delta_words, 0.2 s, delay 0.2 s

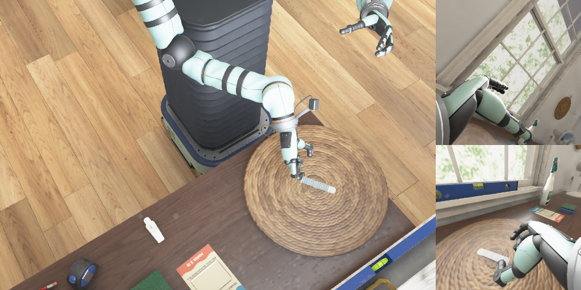R 200 1021 491, 63 74 -24, -40 5 -91, 30, tips 12 10 91, 13 69 91, 5 36 62. L 299 770 682, -76 -10 -64, -64 21 74, 81, tips 13 10 103, 18 -89 104, 3 -89 105. Camera 1092, -2 88 48, 100 3 0

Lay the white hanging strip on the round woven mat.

R left 38 up 36 away 37 tipaway 0 open 1t500500501i500500501m500501500 L left 1 tipaway 0
